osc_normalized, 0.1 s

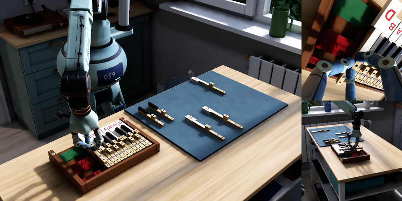R 481 -383 93, -7 10 -99, 2 100 10, 10, tips 0 -3 144, 17 6 146, -17 6 146. Base. Camera 1325 -843 837, -64 56 -52, 66 75 -1

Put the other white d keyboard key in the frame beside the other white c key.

[0.005, -0.006, -0.013, 0.000, 0.000, 0.000, 1.00, 0.000, 0.000, 0.000, 0.000, 0.000, 0.000, 0.000, 0.000, 0.000, 0.000, 0.000, 0.000]
